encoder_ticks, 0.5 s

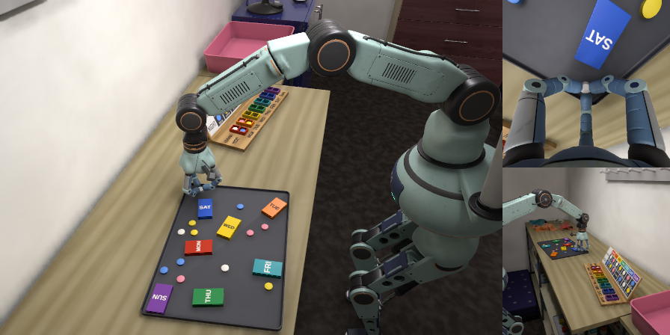R joints -17 57 57 -3 58 5, 613 196 22, 0 1 -100, 97 24 0, 12, tips 0 -15 132, 12 7 132, -12 7 132. Torso joints 272. Base. Camera 305 907 741, 17 -75 -64, -98 -22 0
1854,2695,2700,2019,2706,2100,12,0,-15,132,12,7,132,-12,7,132,272,0,0,2048

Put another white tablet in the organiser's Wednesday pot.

1926,2543,2931,2030,2622,2036,0,0,-13,132,10,5,131,-9,5,130,272,0,0,2048
